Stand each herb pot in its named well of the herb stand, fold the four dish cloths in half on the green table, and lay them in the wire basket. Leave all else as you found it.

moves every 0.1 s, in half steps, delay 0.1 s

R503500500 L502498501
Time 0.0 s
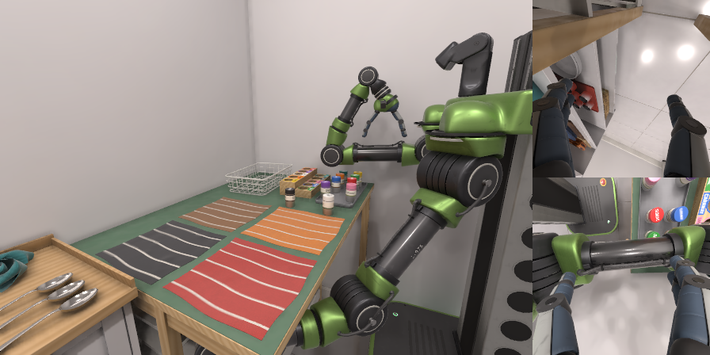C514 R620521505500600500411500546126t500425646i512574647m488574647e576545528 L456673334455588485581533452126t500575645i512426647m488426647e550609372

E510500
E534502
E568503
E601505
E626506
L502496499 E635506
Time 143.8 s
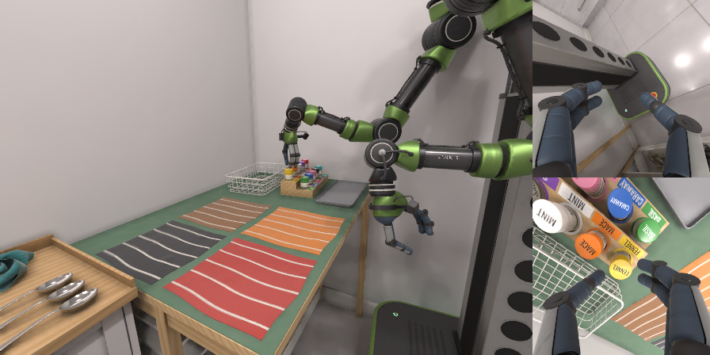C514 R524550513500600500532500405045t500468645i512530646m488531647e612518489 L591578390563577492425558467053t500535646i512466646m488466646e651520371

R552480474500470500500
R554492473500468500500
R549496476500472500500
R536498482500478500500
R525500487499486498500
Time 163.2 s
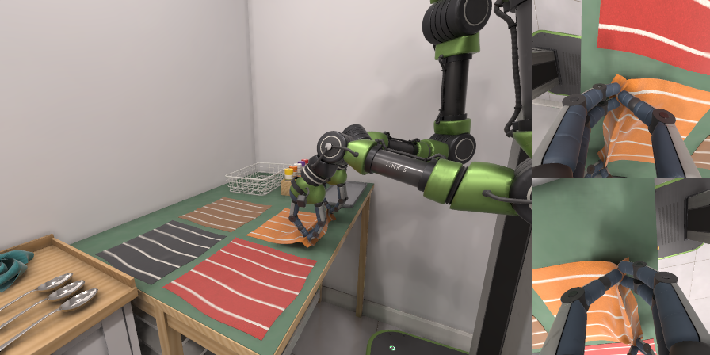C514 R551575439500600500579500438000t500493642i512505644m488505645e648530447 L524574397500600500409500541000t500504645i512490646m488492647e602528331

R498474501 L497476499
L500484500
hold
hold
hold
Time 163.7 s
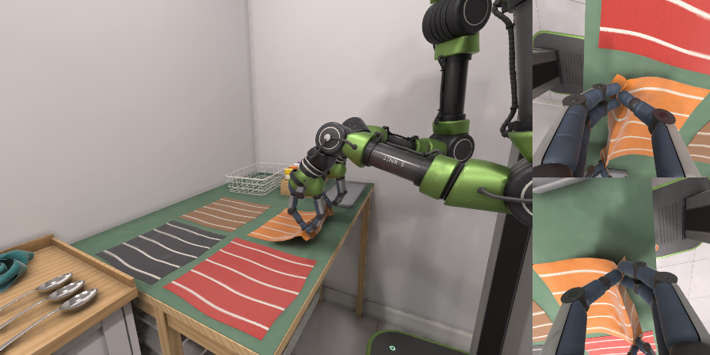C514 R550570439500600500579500438000t500493642i512505644m488505645e646530447 L523570397500600500409500541000t500504645i512491646m488492647e601528332

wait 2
R496496505 L493498504
R488494510 L485494510
R476490518 L473490517
R467488523 L463486523
R460486527 L456486528
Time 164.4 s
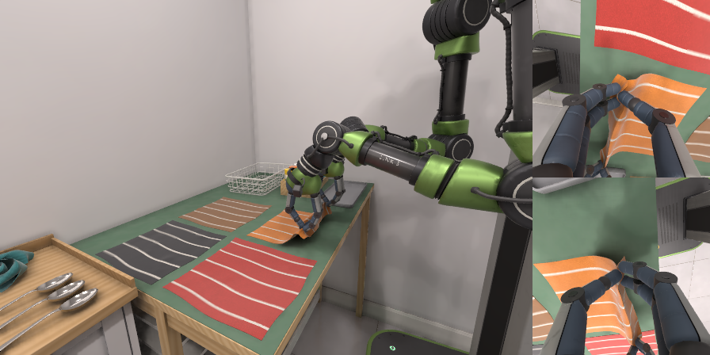C514 R548569440500600500579500438000t500493642i512505644m488505645e645530446 L521569399500600500409500541000t500504645i512491646m488492647e599529334

R458490531 L453488530
R458496531 L453494530
R460502530 L454500529
R462506526 L458506527
R464510525 L459510526
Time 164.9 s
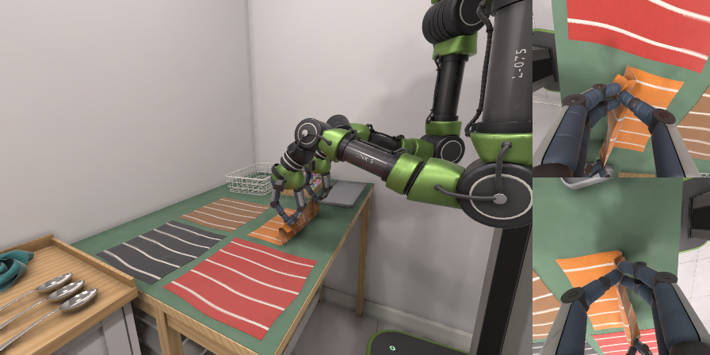C514 R539568446501600499579499438000t500493642i512505644m488505645e637531445 L511567405500600500409500541000t500504645i512490646m488492647e590531342

R467516523 L461516524
R467518523 L463520523
R469520522 L464522522
R469522522 L466522521
R469522522 L466522521
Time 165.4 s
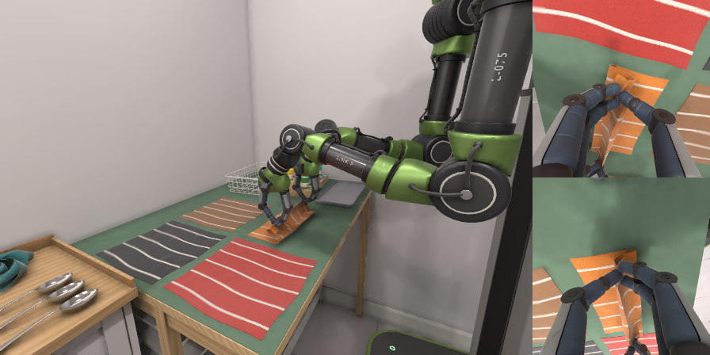C514 R531571451501600499579499438000t500493642i512505644m488505645e630531444 L503571410500600500409500541000t500504645i512490646m488492647e583531348

R471522521 L466522521
R474518519 L471520518
R481514514 L478516514
R489508509 L488508507
hold
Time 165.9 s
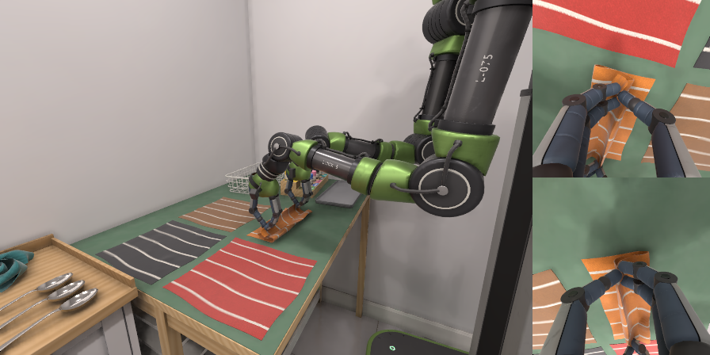C514 R525576455501600499579499438000t500493642i512505644m488505645e625530445 L496576415500600500409500541000t500504645i512490646m488492647e578530353

hold
hold
R504492500 L506492499
R509482499 L510482496
R513464499 L520464494
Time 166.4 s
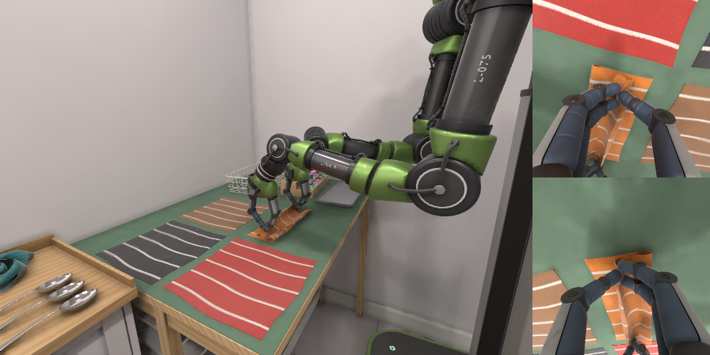C514 R524576456500600500579500438000t500493642i512505644m488505645e624530445 L495576415500600500409500541000t500504645i512490646m488492647e577530353

R519446497 L527446490
R523432495 L536434489
R526426496 L537428488
R527426497 L539424490
R526424500 L538424493
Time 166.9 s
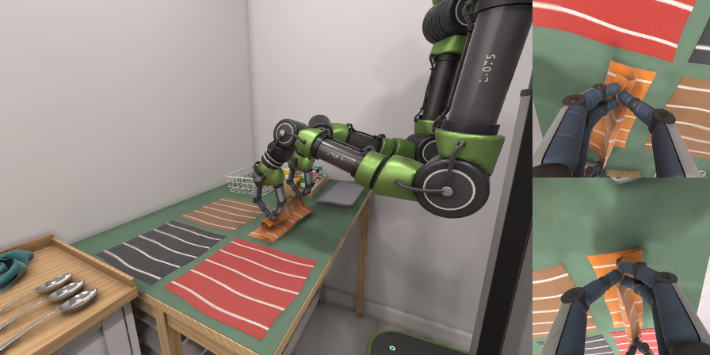C514 R528566455500600500579500438000t500493642i512505644m488505645e626530445 L500566414500600500409500541000t500504645i512490646m488492647e580531351

R527424502500498500500 L539424494500498500500
R529424501 L540424496500496500500
R530426502500496500500 L541424498499494498500
R530426502 L541424498499494498500
R529426505500496500500 L539424499500494500500
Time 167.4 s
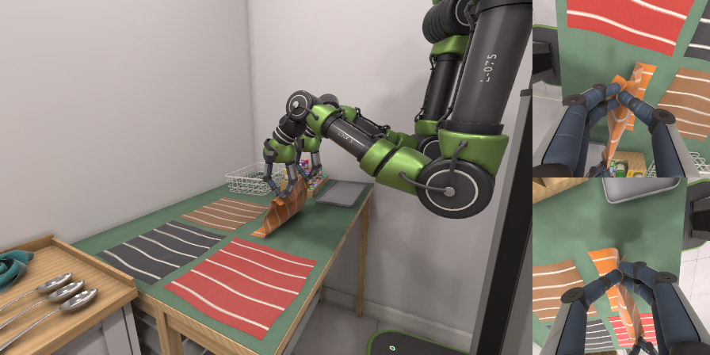C514 R533550456500600500579500439000t500493642i512505644m488505645e626530445 L508550413500600500408499539000t500504645i512490646m488492647e581531351

R529426505502496499500 L540424501500494500500
R529426505502496499500 L538426500
R528432504499496498500 L536432501499496498500
R524446504 L528446499499496498500
R518462503499498498500 L522462501
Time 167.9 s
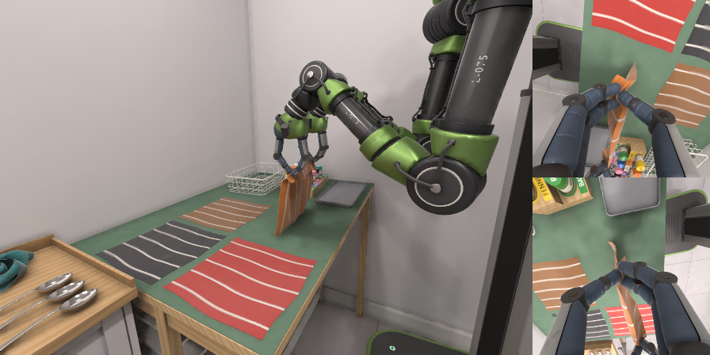C514 R539535457500600500581500442000t500493642i512505644m488505645e623530445 L516534413500600500407499536000t500504645i512490646m488492647e579530355

R510478501 L512478500
hold
L502496499500500500500
hold
L502500499
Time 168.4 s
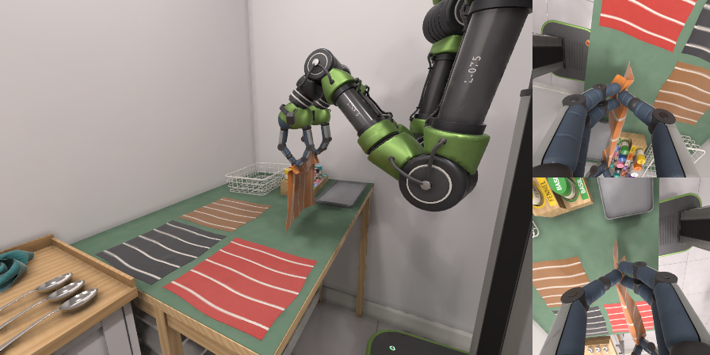C514 R541530457500600500582499442000t500493642i512505644m488505645e621530445 L519529413500600500406500535000t500504645i512491646m488492647e577530357

hold
hold
hold
hold
hold
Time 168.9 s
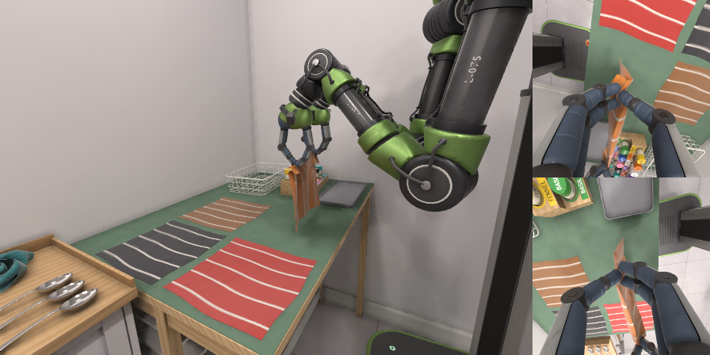C514 R541530457500600500582499442000t500493642i512505644m488505645e621530445 L519530413500600500406500535000t500504645i512491646m488492647e577530357

hold
hold
hold
hold
hold
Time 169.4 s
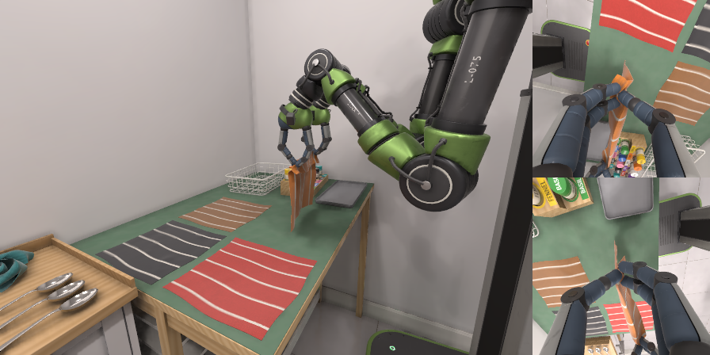C514 R541530457500600500582499442000t500493642i512505644m488505645e621530445 L519530413500600500406500535000t500504645i512491646m488492647e577530357

hold
hold
hold
hold
hold
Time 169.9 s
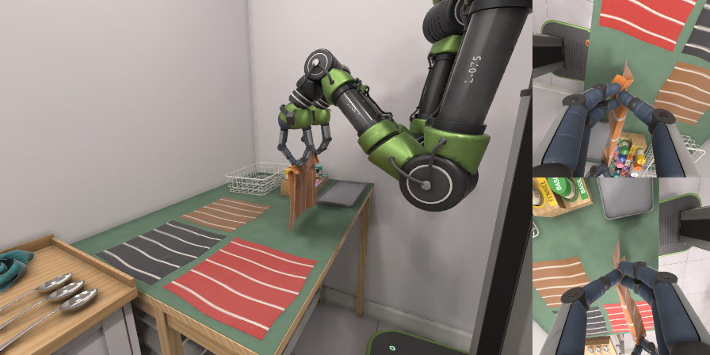C514 R541530457500600500582499442000t500493642i512505644m488505645e621530445 L519530413500600500406500535000t500504645i512491646m488492647e577530357

hold
hold
hold
hold
hold
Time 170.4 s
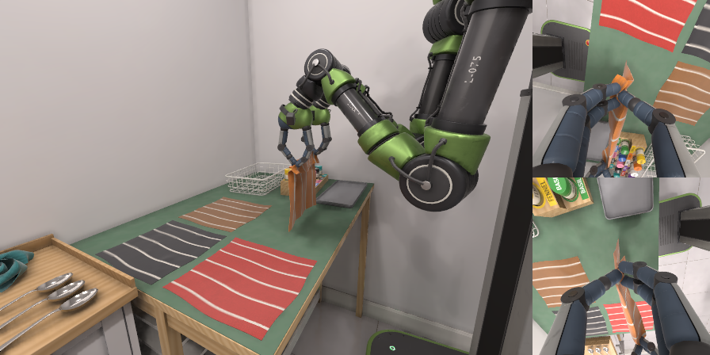C514 R541530457500600500582499442000t500493642i512505644m488505645e621530445 L519530413500600500406500535000t500504645i512491646m488492647e577530357

hold
hold
hold
hold
hold
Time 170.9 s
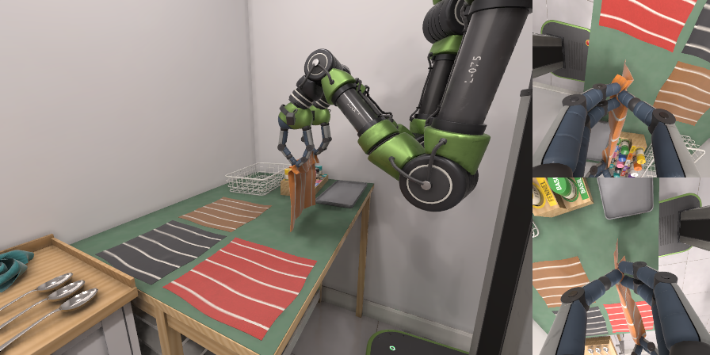C514 R541530457500600500582499442000t500493642i512505644m488505645e621530445 L519530413500600500406500535000t500504645i512491646m488492647e577530357

hold
hold
hold
hold
hold
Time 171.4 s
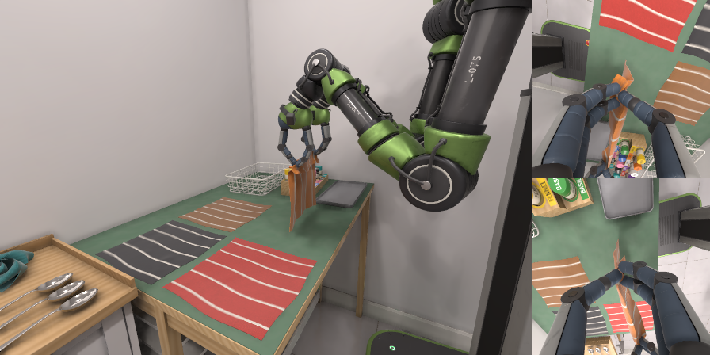C514 R541530457500600500582499442000t500493642i512505644m488505645e621530445 L519530413500600500406500535000t500504645i512491646m488492647e577530357

hold
R497504502 L497504502
R488512507 L487512506
R475526513 L477526512
R467536519 L466536517
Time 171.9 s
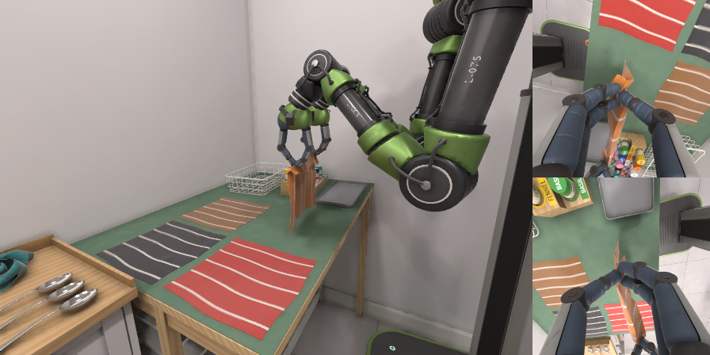C514 R540530457500600500582499442000t500493642i512505644m488505645e621530445 L518530413500600500406500535000t500504645i512491646m488492647e577530357

R461542520 L461542520
R459544521501500502500 L456544520
R457546522 L457546522
R457546522 L457546522
R457546522 L457546522
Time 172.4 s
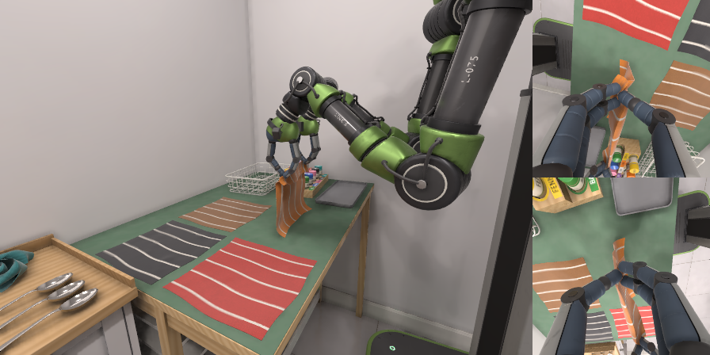C514 R532539462501600500582499442000t500493642i512505644m488505645e619529446 L509539418500600500406500535000t500504645i512491646m488492647e575530358

R458546524 L456546520
R458546524 L457546522
R456546523 L457546522
R456544523 L457544522
R457546522 L457544522
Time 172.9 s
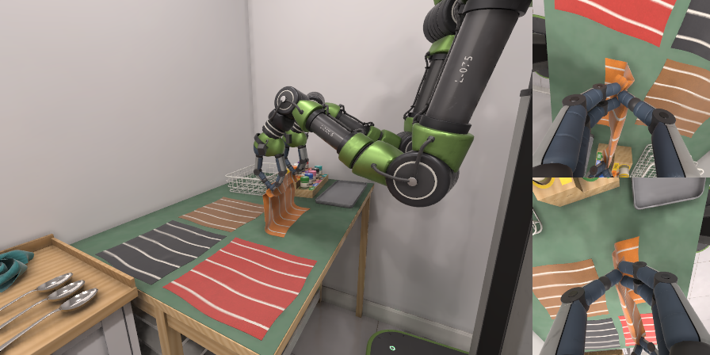C514 R523549467500600500582500442000t500493642i512505644m488505645e615529447 L500549423500600500406501535000t500504645i512491646m488492647e572529361

R457544522 L457546522
R457546522 L457546522
R457544522 L457544522
R459542521 L458542519
R467536519 L466534517
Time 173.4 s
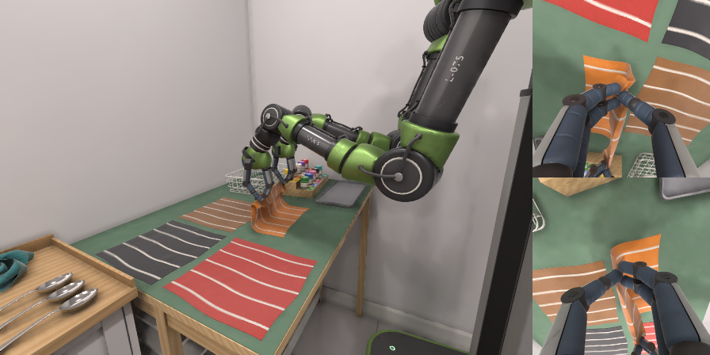C514 R512560472500600500582499442000t500493642i512505644m488505645e608527449 L490560428500600500406501535000t500504645i512491646m488492647e566527365

R477526512 L476526510
R488514507 L487514506
hold
hold
hold
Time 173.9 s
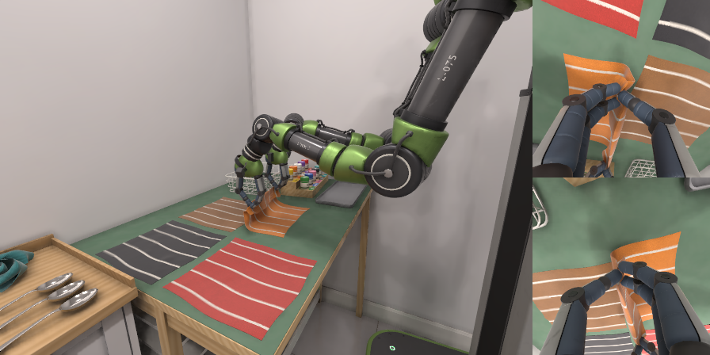C514 R508565474500600500582500442000t500493642i512505644m488505645e606526450 L485564430500600500406500535000t500504645i512491646m488492647e564526367

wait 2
L503500498
R510500496 L510500496
R520502490 L520502490
R534506483 L533506484
R544508477 L544510477
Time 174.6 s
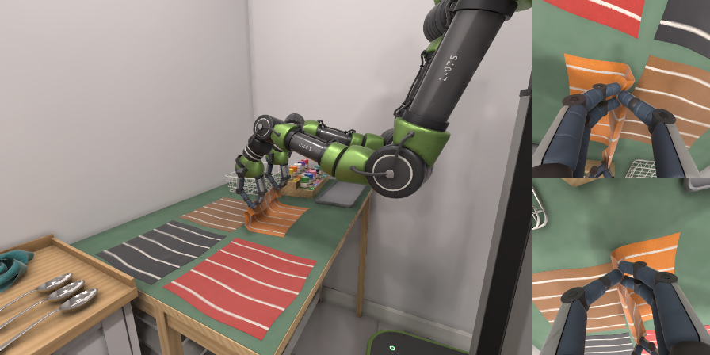C514 R509565474500600500582500442000t500493642i512505644m488505645e607526449 L486565430500600500406500535000t500504645i512491646m488492647e565526366

R551510473 L551512473
R556512472 L555514470
R552514474 L551514473
R549514476 L550516474
R544514477 L546516476
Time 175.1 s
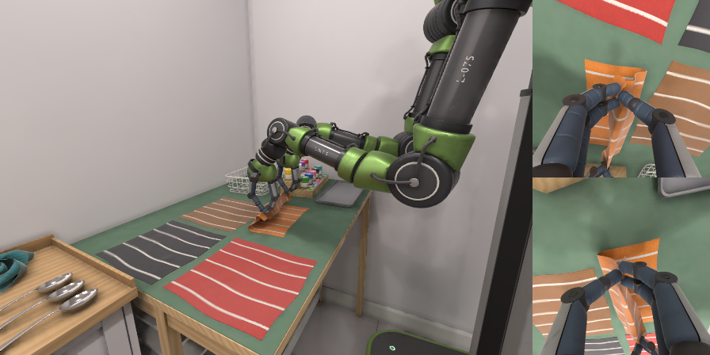C514 R520568468500600500582500442000t500493642i512505644m488505645e619529447 L497568424500600500406500535000t500504645i512491646m488492647e575530357

R544516477 L544518477
R544516477 L542518476
R543516478 L542518476
R538514481 L537514479
R529512486 L528512485
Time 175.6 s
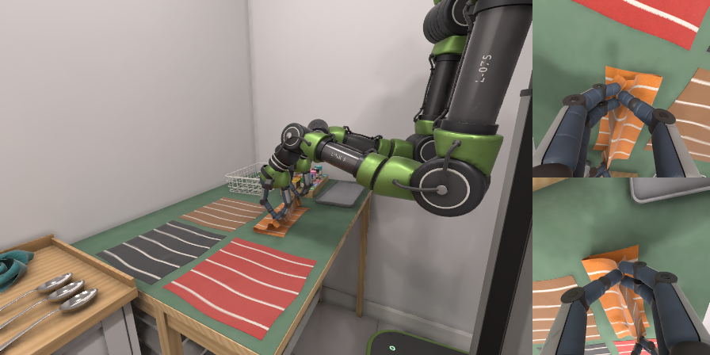C514 R528571464500600500582500442000t500493642i512505644m488505645e627530445 L505571420500600500406500535000t500504645i512491646m488492647e581531352

R518506491 L518508491
hold
hold
hold
hold
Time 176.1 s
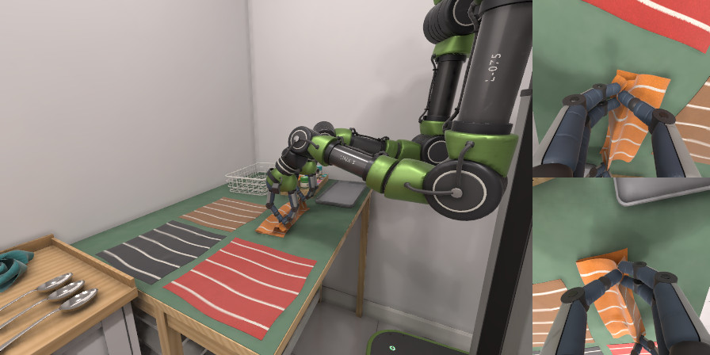C514 R532572462500600500582500442000t500493642i512505644m488505645e631531445 L509573418500600500406500535000t500504645i512491646m488492647e583531349

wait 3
R501500502
R498504504 L497502499
R493508504 L494506501
R490510506 L489510505
R485514507 L487512506
R485516510 L485514507
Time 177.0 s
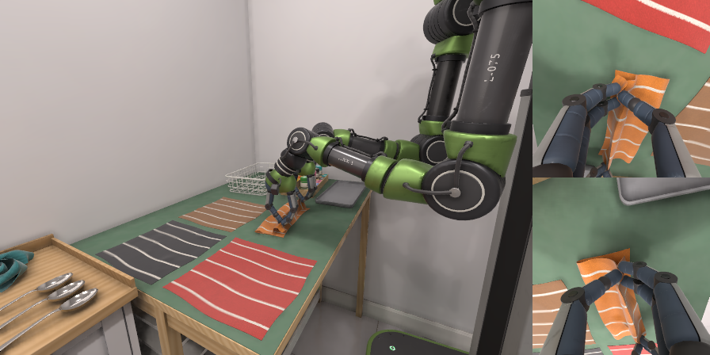C514 R530573462500600500582500442000t500493642i512505644m488505645e630531445 L508574418500600500406500535000t500504645i512491646m488492647e583531350

R485516510 L485514507
R485514510 L485514507
R484514508 L485516507
R485514507 L487514506
R488512507 L489512505
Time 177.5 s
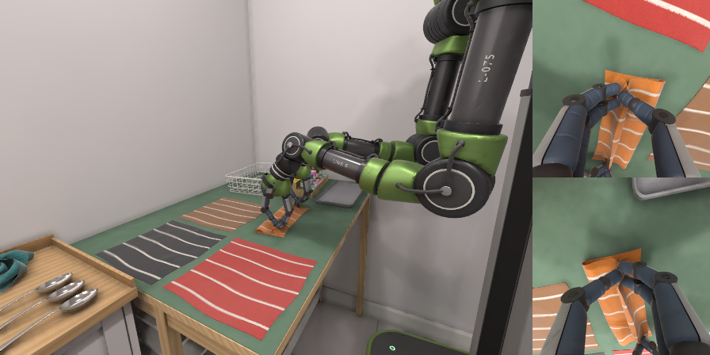C514 R527577464500600500582500442000t500493642i512505644m488505645e627530446 L505577420500600500406500535000t500504645i512491646m488492647e581531352

R493508504 L492506503
hold
hold
hold
R497492502 L496492500
R492482505 L490484504
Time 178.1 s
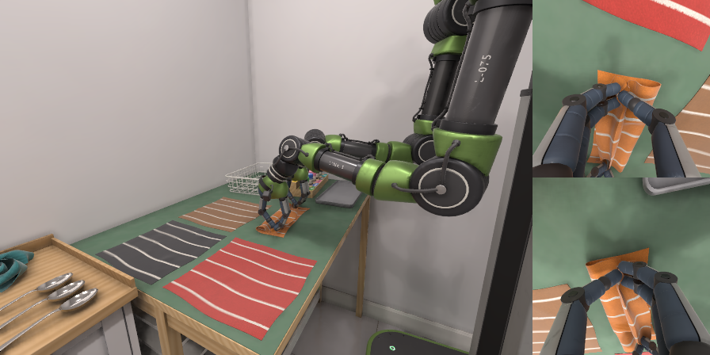C514 R525579465500600500582500442000t500493642i512505644m488505645e625530446 L503579421500600500406500535000t500504645i512491646m488492647e580530353

R479464511 L479466511
R470450516 L470450516
R462434522 L459432521
R457426525 L454424524
R456420523 L452418525
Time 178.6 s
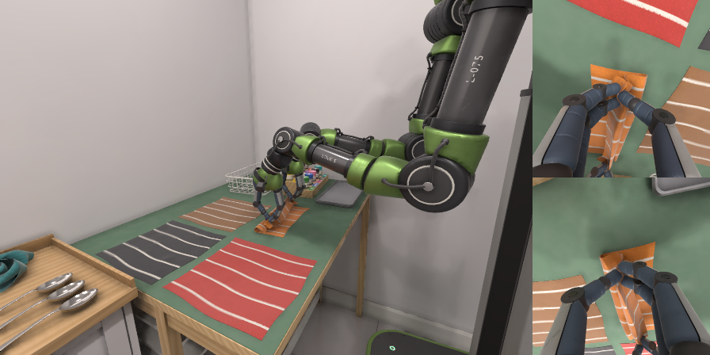C514 R519570468500600500582500442000t500493642i512505644m488505645e617529447 L497570424500600500406500535000t500504645i512491646m488492647e573529359

R456418523 L454416524
R459416521 L457416522
R463418521 L461418520
R468420517 L466420517
R472420515 L470420516
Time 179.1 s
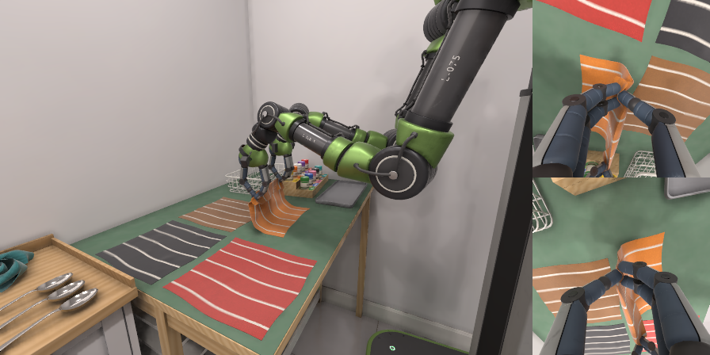C514 R511555472500600500582500442000t500493642i512505644m488505645e606526449 L488555428500600500406500535000t500504645i512491646m488492647e565526366

R474420514 L474420514
R475420513 L475420513
R477422512 L477422512
R480426510 L480428510
R485440510 L484442508
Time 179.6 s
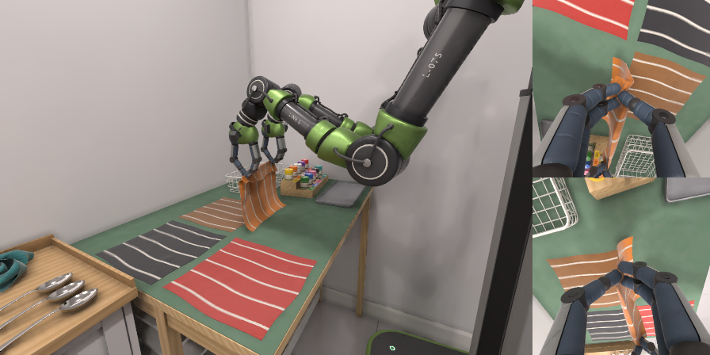C514 R505538476500600500582500442000t500493642i512505644m488505645e595521452 L482538432500600500406500535000t500504645i512491646m488492647e556522374

R490458506 L489458505
R495476503 L496476500
L500488500
hold
L502498499
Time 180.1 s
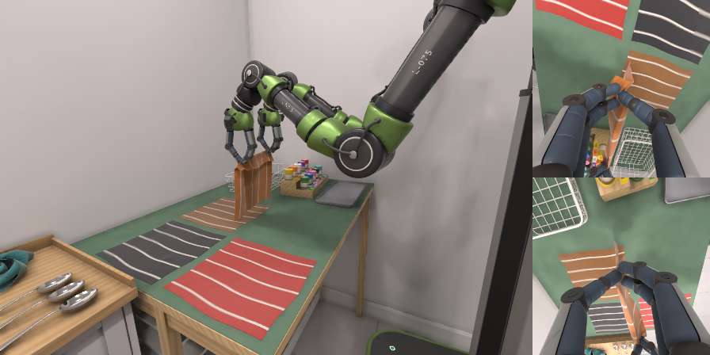C514 R502530477500600500582500442000t500493642i512505644m488505645e590518453 L480530433500600500406500535000t500504645i512491646m488492647e551519377

hold
hold
hold
R510504496 L507506496
R516512492 L515512490
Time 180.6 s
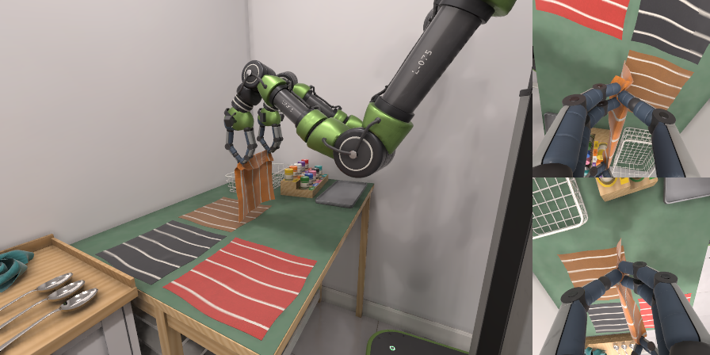C514 R502530477500600500582500442000t500493642i512505644m488505645e590518453 L480530433500600500406500535000t500504645i512491646m488492647e551519377

R529526486 L528526485
R539536480 L539536480
R549546476 L548546475
R552550474 L552550474
R552552474 L552552474
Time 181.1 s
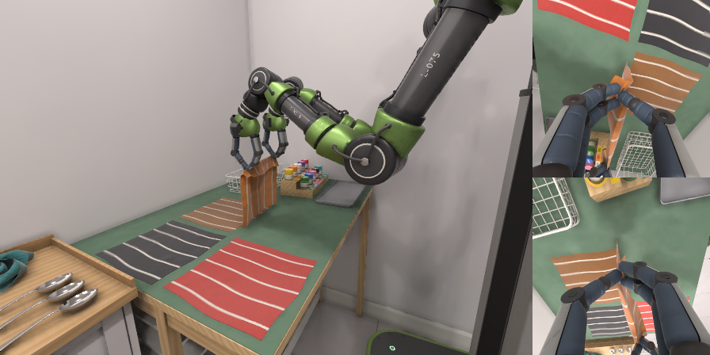C514 R508535474500600500582500442000t500493642i512505644m488505645e597522451 L485536430500600500406500535000t500504645i512491646m488492647e557522373

R551552473 L552552474
R554552473 L551552473
R554552473 L553552471
R554552473 L553552471
R551552473 L553552471
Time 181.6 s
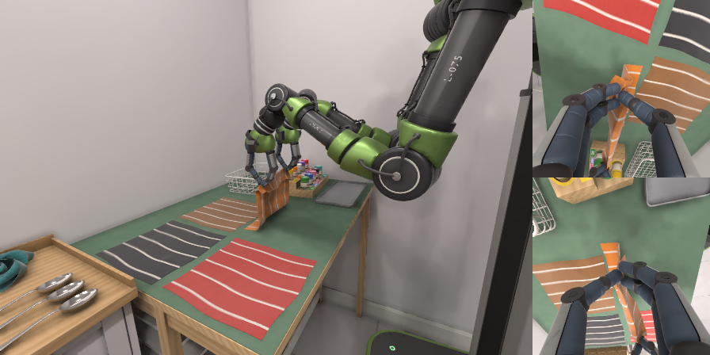C514 R518547469500600500582500442000t500493642i512505644m488505645e611527448 L496547425500600500406500535000t500504645i512491646m488492647e568528364

R551554473 L551552473
R552554474 L551552473
R554552473 L551552473
R554552473 L554552473
R554552473 L554552473
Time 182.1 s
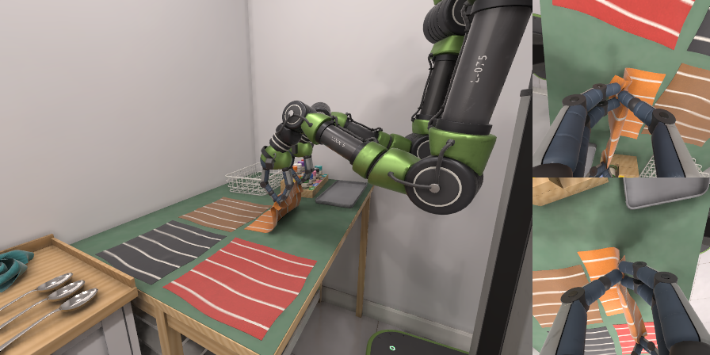C514 R529558463500600500582500442000t500493642i512505644m488505645e625530446 L506558419500600500406500535000t500504645i512491646m488492647e579530353

R554552473 L553552471
R552552474 L553552471
R552550474 L551550473
R551544475 L550544474
R550536474 L548536475
